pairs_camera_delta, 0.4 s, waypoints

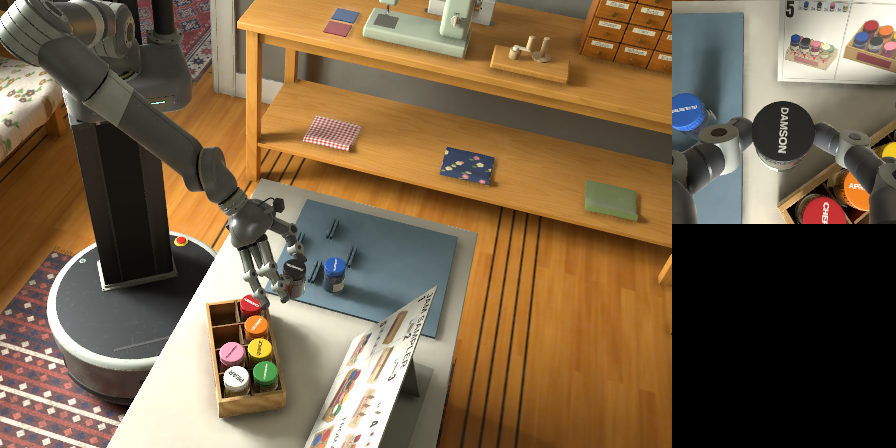R -96 92 1521, 61 73 32, -37 62 -69, 44, tips 0 -35 175, 30 95 177, 0 32 178, -30 95 176. Base. Camera 2087, 8 -72 -69

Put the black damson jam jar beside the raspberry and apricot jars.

position x=-134 y=+64 z=-66 rotation rx=-0.6 ry=+8.2 rz=+7.9 grip=-14 thumb thumb_x=+0 thumb_y=+14 thumb_z=-4 index index_x=+0 index_y=+1 index_z=-1 middle middle_x=+0 middle_y=-22 middle_z=-7 ring ring_x=+0 ring_y=+0 ring_z=+0 | base forward=+0 left=+0 turn_left=+0.0
